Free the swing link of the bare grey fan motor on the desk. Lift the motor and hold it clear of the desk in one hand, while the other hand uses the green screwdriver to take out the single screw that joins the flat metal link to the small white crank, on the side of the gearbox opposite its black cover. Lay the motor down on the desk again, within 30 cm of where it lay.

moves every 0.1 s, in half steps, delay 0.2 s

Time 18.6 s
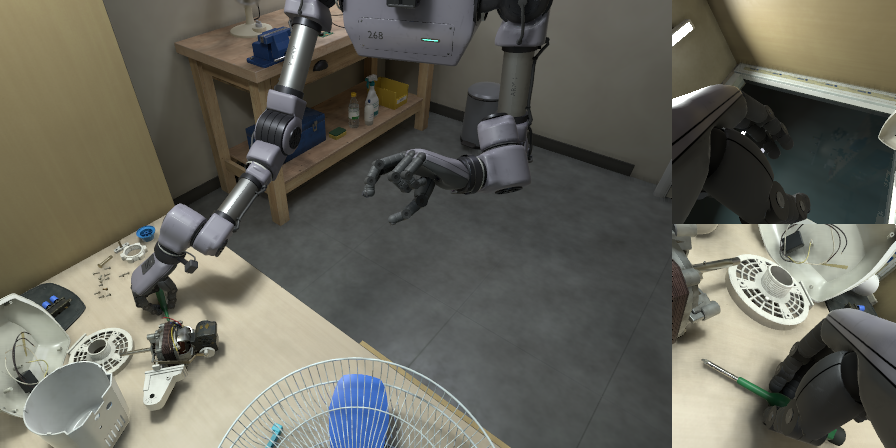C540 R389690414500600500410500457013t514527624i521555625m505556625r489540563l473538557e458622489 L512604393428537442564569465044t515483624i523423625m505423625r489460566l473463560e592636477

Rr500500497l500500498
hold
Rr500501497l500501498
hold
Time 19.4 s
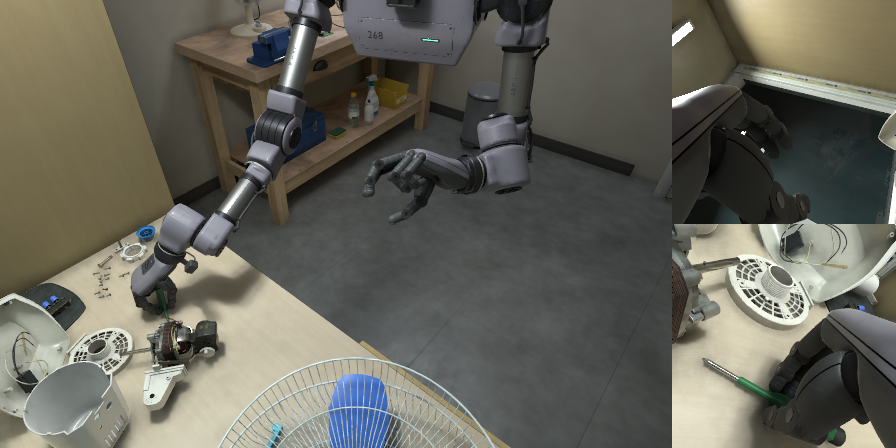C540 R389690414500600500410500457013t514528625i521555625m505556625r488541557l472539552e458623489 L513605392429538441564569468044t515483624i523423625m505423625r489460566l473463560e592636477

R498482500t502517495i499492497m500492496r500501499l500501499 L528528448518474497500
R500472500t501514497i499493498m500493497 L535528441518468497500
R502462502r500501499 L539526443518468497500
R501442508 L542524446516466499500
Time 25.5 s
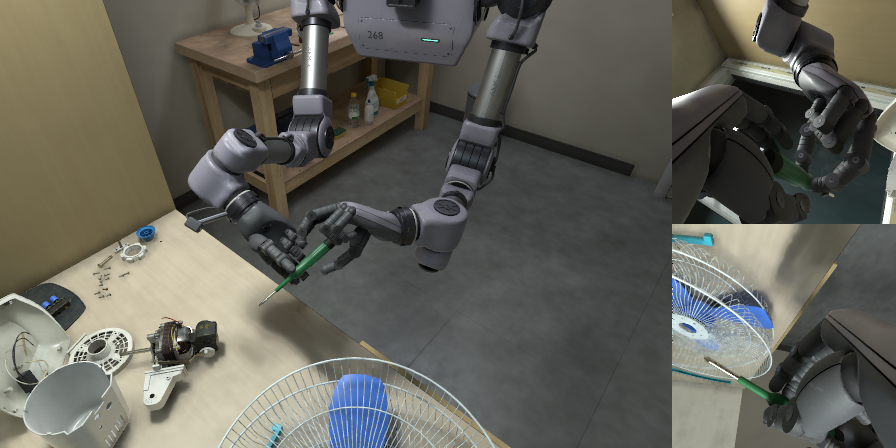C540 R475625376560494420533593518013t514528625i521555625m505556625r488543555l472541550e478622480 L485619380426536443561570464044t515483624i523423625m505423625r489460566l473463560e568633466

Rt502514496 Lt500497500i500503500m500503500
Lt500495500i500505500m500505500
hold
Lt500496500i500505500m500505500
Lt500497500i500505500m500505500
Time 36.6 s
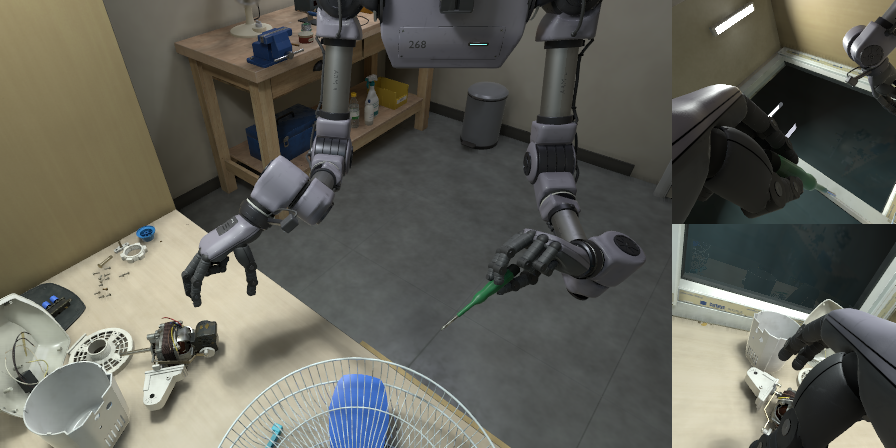C540 R441643382484593468413472460080t515499624i525594625m505594625r489540566l473538559e489634481 L557625370420530448547585475009t515467624i521443625m505444625r488457556l472460550e612633463

R489522511514484529500 L515502507500504504500
R491520511514484527500 L517500507500506506500
R491522511516484529500 L519500506502506506500
R493522509514484529500 L516500505502504504500
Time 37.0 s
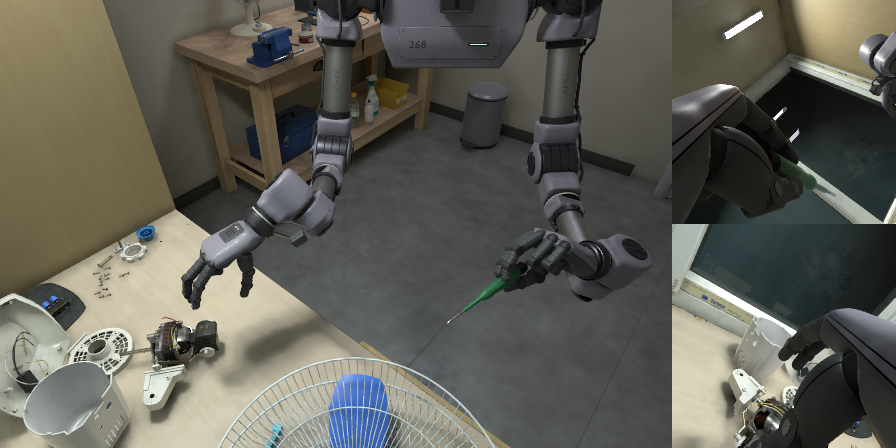C540 R438648385467591476426459446080t515499624i525594625m505594625r489540566l473538559e490635486 L560625371417527452543587474009t515467624i521443625m505444625r488457556l472460550e614633463

R495524506514484527500 L516500505500504504500
R495524508516484527500 L519500506500504506500
R497524508516484527500 L521500506500504506500
R499524506516484527500 L519500506500504506500
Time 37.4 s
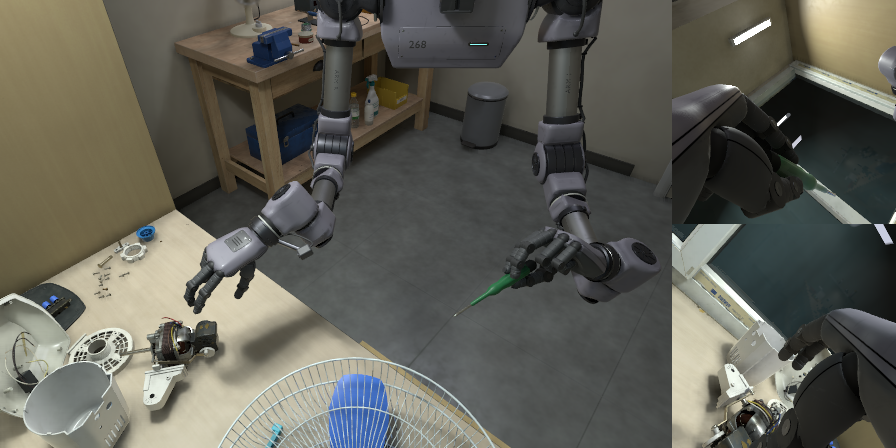C540 R436652387451585482443453433080t515499624i525594625m505594625r489540566l473538559e490636491 L564625373414524455539588474009t515467624i521443625m505444625r488457556l472460550e616633462

R500524506516486527500 L519500506500504506500
R500524506518484529500 L519498506502504506500
R500526506518484527500 L519500506502504504500
R500526506518484527500 L521500506500504504500
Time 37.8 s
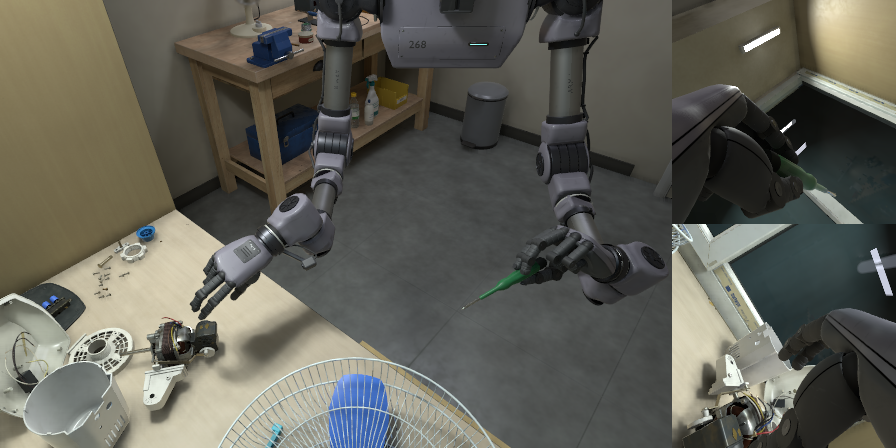C540 R435657388435575486462452421080t515499624i525594625m505594625r489540566l473538559e490636494 L568625374412521458534590474009t515467624i521443625m505444625r488457556l472460550e618632463

R504524506518484525500 L520498504500504506500
R506526505518484527500 L518498504500504506500
R506526505518484527500 L518498504500504504500
R506526505518484525500 L519498506500502504500
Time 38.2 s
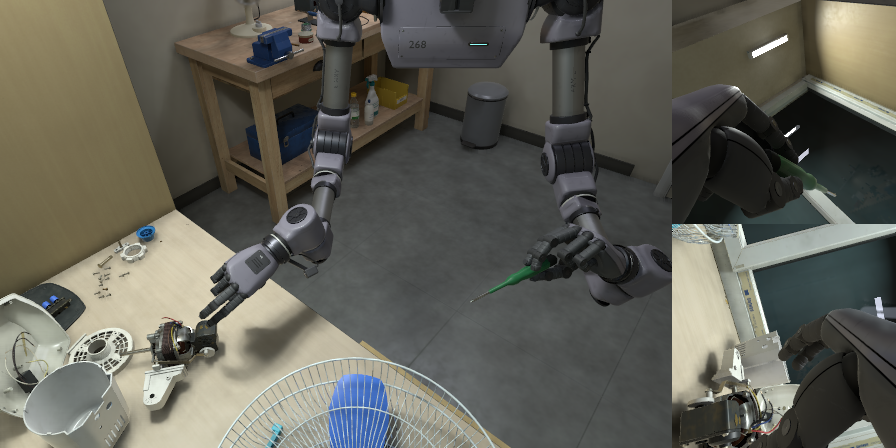C540 R436662390423562487482459411080t515499624i525594625m505594625r489540566l473538559e489637497 L573624376410518460530592473009t515467624i521443625m505444625r488457556l472460550e621632462

R506526503518484525500 L521498506500502506500
R506526505518484527500 L521498506500504506500
R508524505518484525500 L518498504500504504500
R508520503516486519500 L514498503500502504500
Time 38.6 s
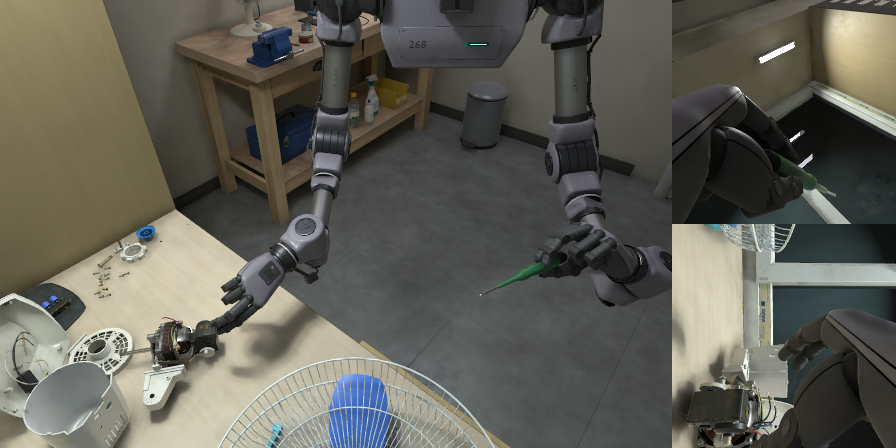C540 R437667391413548485500470405080t515499624i525594625m505594625r489540566l473538559e488637500 L577624377408514463525593473009t515467624i521443625m505444625r488457556l472460550e623632462

R506516501511492513500 L510498503
R502508502505496508500 L504500502
hold
hold
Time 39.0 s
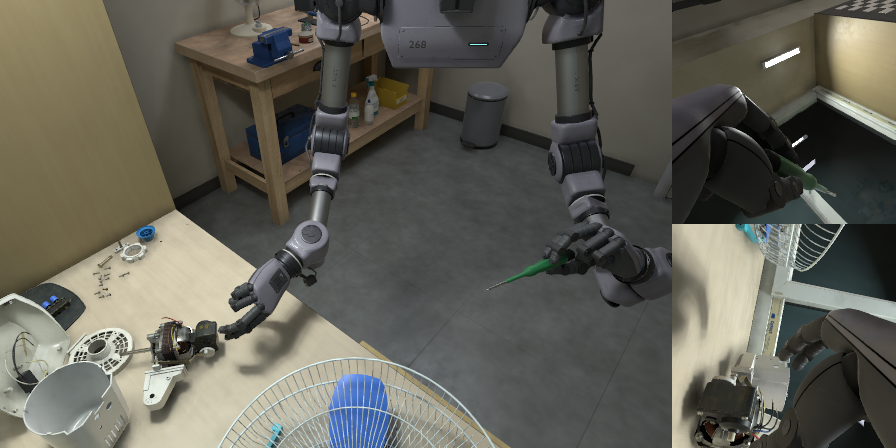C540 R438670391410539483510479403080t515499624i525594625m505594625r489540566l473538559e488636501 L579624378408512463523593473009t515467624i521443625m505444625r488457556l472460550e624631462

hold
R492508497
R480516496
R467524493
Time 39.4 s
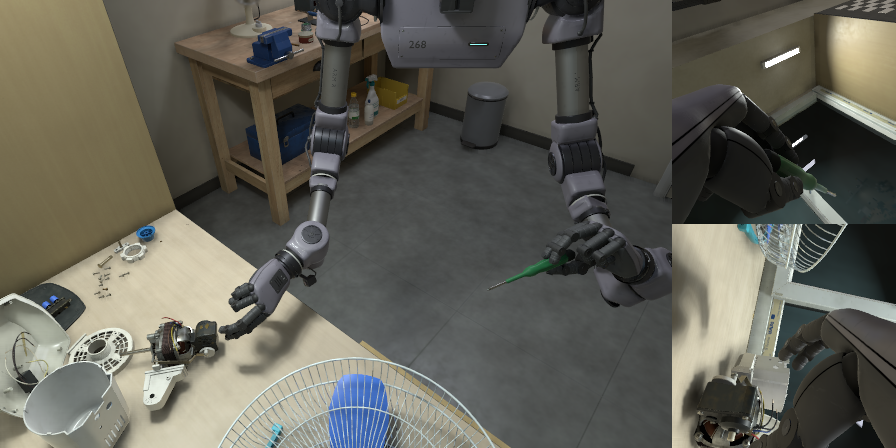C540 R437671391410539482510479403080t515499624i525594625m505594625r489540566l473538559e487636500 L579624378408513463524593473009t515467624i521443625m505444625r488457556l472460550e624631462

R461528491 L500500500
R457528490
R457524492
R463518493
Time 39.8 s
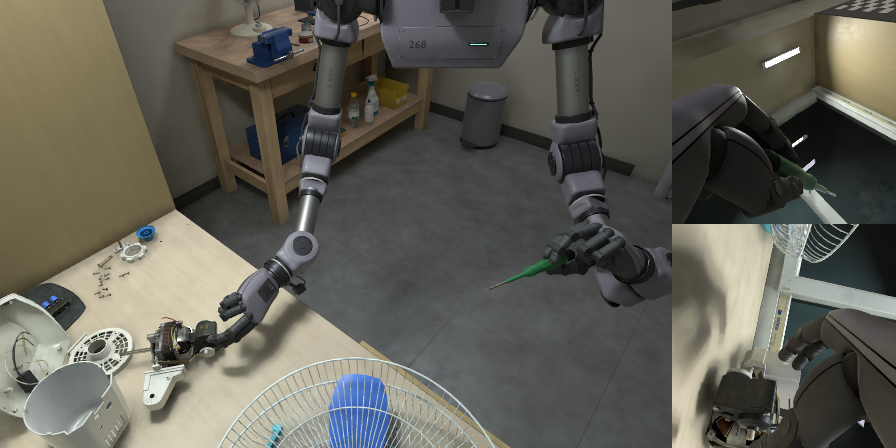C540 R429677389410539483510479403080t515499624i525594625m505594625r489540566l473538559e480635496 L579624378408513463523593473009t515467624i521443625m505444625r488457556l472460550e624631462

R474512496
R484506497
R490506497
hold
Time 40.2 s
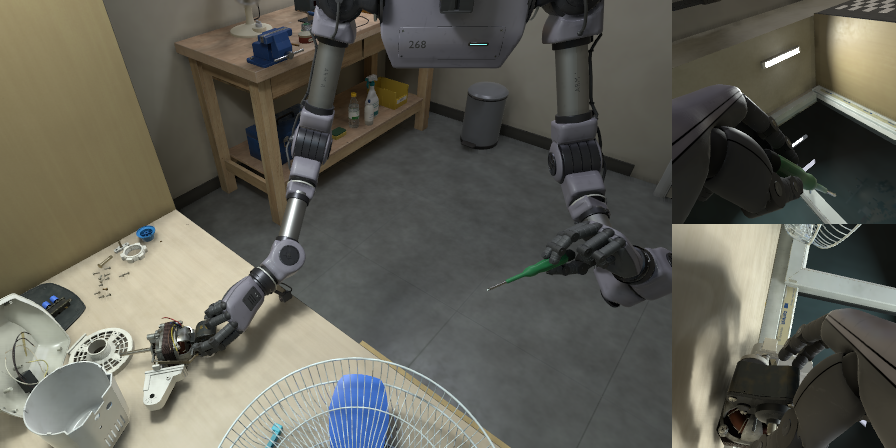C540 R423680388410539483510479403080t515499624i525594625m505594625r489540566l473538559e476634493 L579624378408513463523593473009t515467624i521443625m505444625r488457556l472460550e624631462

hold
R500500500
hold
Rt500502500i500497500m500498500
Rt500506500i499494500m500495500
hold
Rt500505500i499494500m500495500
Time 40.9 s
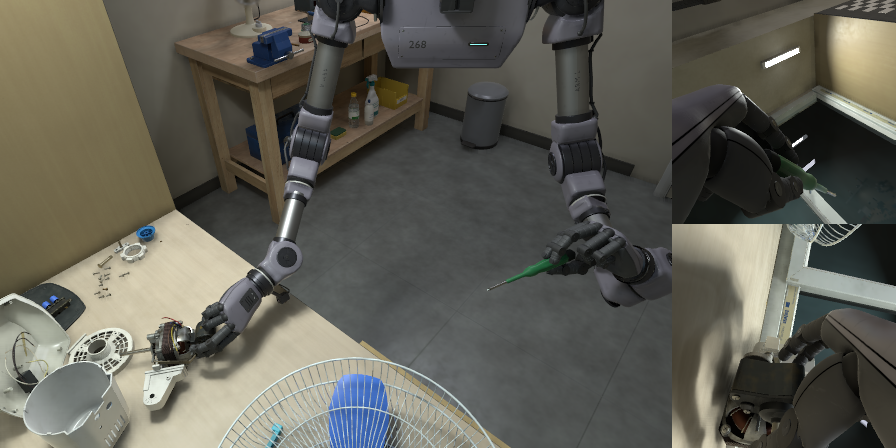C540 R422680388410539482510479403078t515500624i525592625m505593625r489540566l473538559e475634493 L579624378408513463523593473009t515467624i521443625m505444625r488457556l472460550e624631462

Rt500505500i499494500m500495500
Rt500505500i499494500m500495500
Rt500505500i499495500m500495500
Rt500505500i500495500m500495500
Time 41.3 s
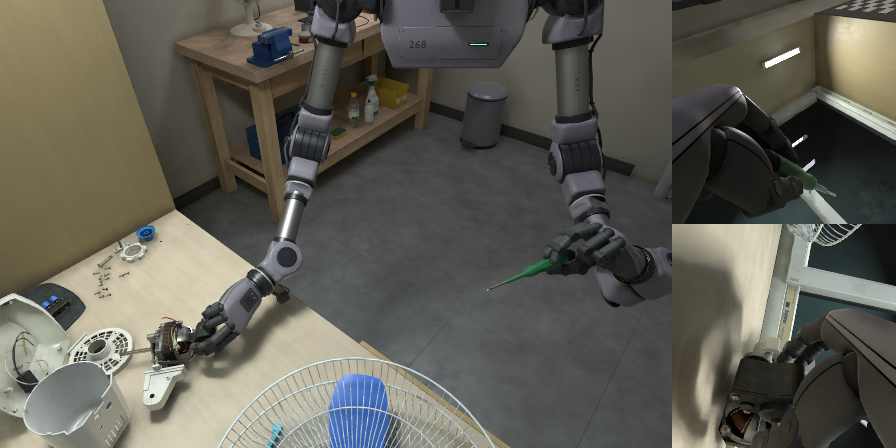C540 R422680388410539482510479403063t515507624i524584625m505587625r489540566l473538559e475634493 L579624378408513463523593473009t515467624i521443625m505444625r488457556l472460550e624631462

Rt500505500i500495500m500495500
Rt500504500i500495500m500495500
Rt500499500i500495500m500495500
Ri500495500m500495500
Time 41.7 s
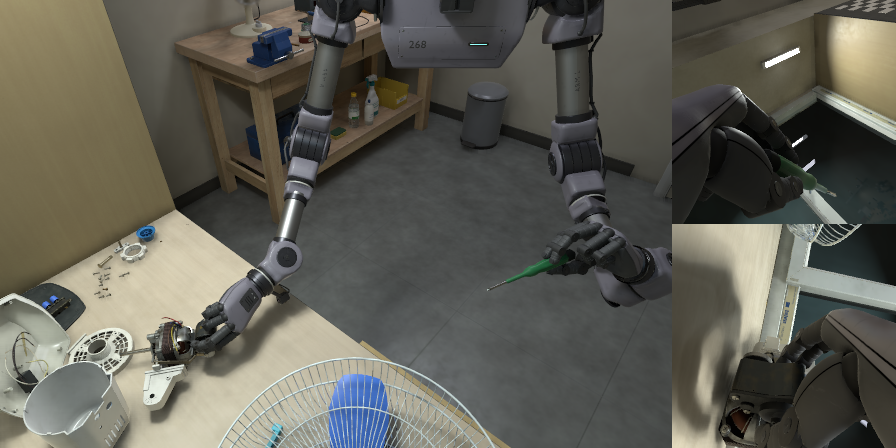C540 R422680388410539482510479403052t515512624i523578625m505580625r489540566l473538559e475634493 L579624378408513463523593473009t515467624i521443625m505444625r488457556l472460550e624631462

Ri500495500m500495500
Ri500495500m500495500
Ri500495500m500495500
Ri500495500m500499500
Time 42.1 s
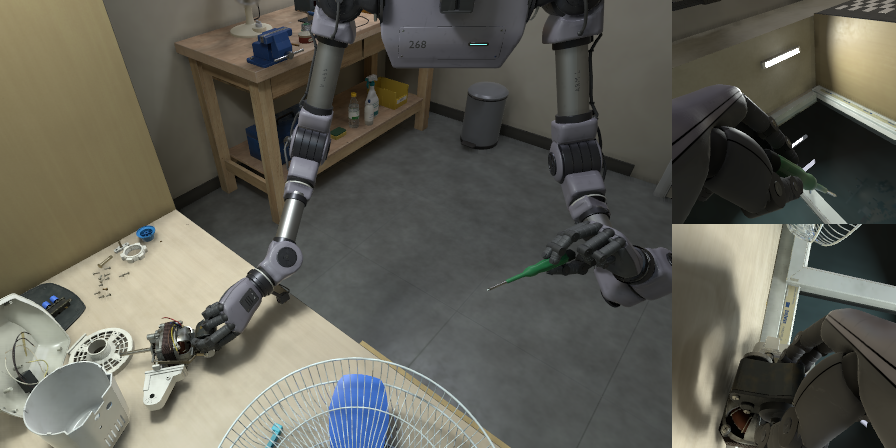C540 R422680388410539482510479403047t515511624i523572625m505574626r489540566l473538559e475634493 L579624378408513463523593473009t515467624i521443625m505444625r488457556l472460550e624631462

Ri500495500
Rt500506500i500499500m500497499
Rt500516498i500494498m500492497r500500498l500500499
Rt501527496i499489497m500487496r500500497l500500497
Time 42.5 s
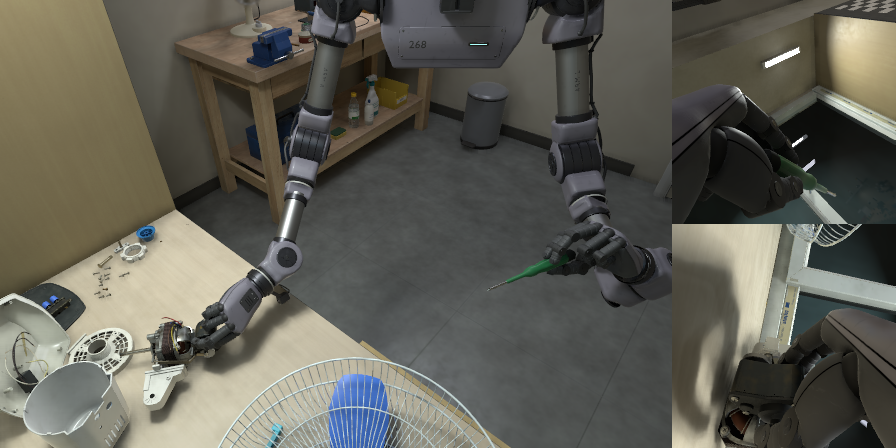C540 R422680388410539482510479403044t515511624i522568626m505572626r489540566l473538559e475634493 L579624378408513463524593473009t515467624i521443625m505444625r488457556l472460550e624631462

Rt502531493i499486496m500485495r500500497
Ri499486496r500500497l500500498
Rt502532492i499483495m500482494r500500497l500500498
Rr500500497l500500498
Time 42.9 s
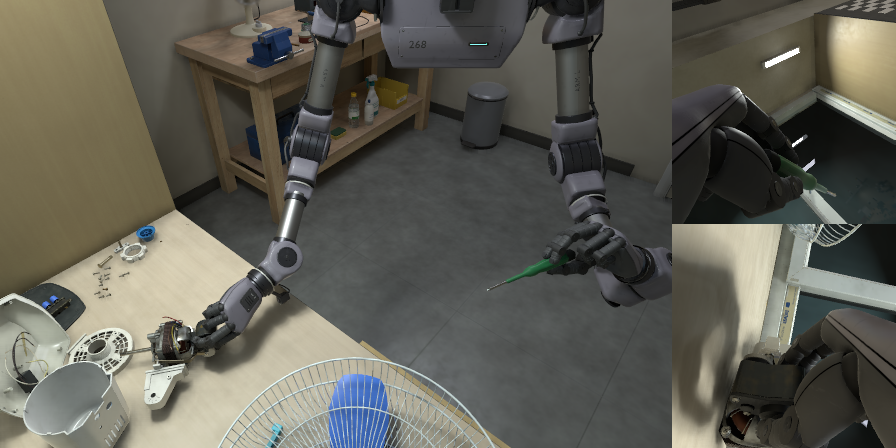C540 R422680388410539482510479403037t515516624i522566625m505570625r489540562l473538556e476634493 L579624378408513463524593473009t515467624i521443625m505444625r488457556l472460550e624631462

Ri499484495m500483494r500501497l500500498
Rt503533491r500501497l500501498
Rl500501498
Rr500501498l500501498
